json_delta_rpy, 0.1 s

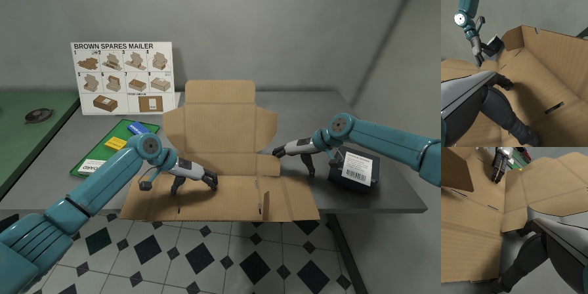R 601 -241 825, -3 -6 -100, 51 86 -6, 96, tips 15 -17 120, 19 112 120, 4 112 123. L 528 81 812, 3 -2 -100, -13 99 -3, 96, tips 18 18 120, 21 -109 122, 5 -108 122. Base. Head 0 45. Camera 143 -1 1378, 71 0 -70, 0 -100 0

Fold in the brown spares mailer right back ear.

{"right": {"position": {"x": -10.1, "y": 1.6, "z": 5.1}, "rotation": {"roll": 0.2, "pitch": -0.1, "yaw": 3.9}}, "left": {"grip": 0.99}}
